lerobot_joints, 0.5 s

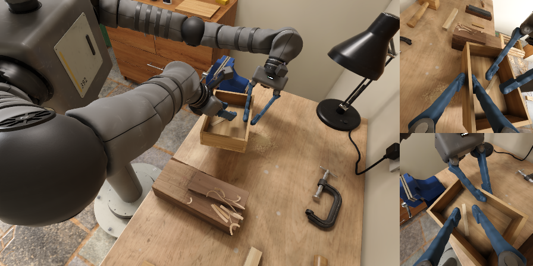R joints -59 145 55 127 -137 47 64, 527 -39 1033, 54 40 -74, 59 -81 0, 30. L joints 73 7 -52 50 -122 119 -106, 602 -55 1017, -33 -63 -70, -93 35 12, 8. Camera 457 -511 1544, -2 59 -80, 100 7 3
{"right_j1.pos": -58.5, "right_j2.pos": 145.3, "right_j3.pos": 54.7, "right_j4.pos": 127.4, "right_j5.pos": -136.9, "right_j6.pos": 47.3, "right_j7.pos": 63.9, "right_grip.pos": 24, "left_j1.pos": 72.9, "left_j2.pos": 6.6, "left_j3.pos": -51.6, "left_j4.pos": 50.2, "left_j5.pos": -121.8, "left_j6.pos": 118.9, "left_j7.pos": -106.4, "left_grip.pos": 6}

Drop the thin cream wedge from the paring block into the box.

{"right_j1.pos": -49.4, "right_j2.pos": 141.6, "right_j3.pos": 54.6, "right_j4.pos": 129.0, "right_j5.pos": -123.6, "right_j6.pos": 46.0, "right_j7.pos": 55.4, "right_grip.pos": 35, "left_j1.pos": 74.2, "left_j2.pos": 6.8, "left_j3.pos": -52.9, "left_j4.pos": 45.5, "left_j5.pos": -121.1, "left_j6.pos": 120.0, "left_j7.pos": -110.8, "left_grip.pos": 0}
